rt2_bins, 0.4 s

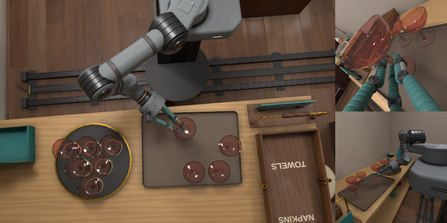R 487 -45 991, 62 71 -33, 75 -66 1, 17. Base. Camera 617 -128 2253, -17 2 -99, 8 100 1

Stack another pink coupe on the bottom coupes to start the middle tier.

0 147 54 147 127 128 89 255 128 128 128
